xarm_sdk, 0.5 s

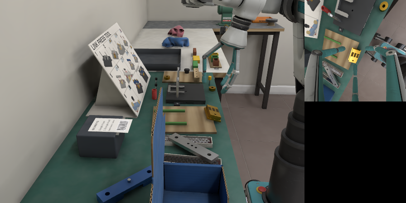R 325 -2 109, 27 2 -96, -96 7 -27, 76, tips 0 -44 199, 39 22 200, -39 22 200. Base. Camera 409 926 480, 14 -89 -43, -99 -15 -2
arm.set_servo_cartesian([324.6, -1.9, 109.0, -164.5, 2.4, -93.5])
arm.set_gripper_position(371)
arm.move_thumb(0.0, -44.3, 199.4)
arm.move_index(38.8, 22.1, 199.8)
arm.move_middle(-38.8, 22.1, 199.8)
base.move(0.0, 0.0, 0.0)

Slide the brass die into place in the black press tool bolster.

arm.set_servo_cartesian([320.1, 43.6, 71.4, -159.9, -0.5, -83.9])
arm.set_gripper_position(369)
arm.move_thumb(0.0, -44.1, 199.3)
arm.move_index(38.8, 22.0, 199.8)
arm.move_middle(-38.8, 22.0, 199.8)
base.move(0.0, 0.1, 0.0)
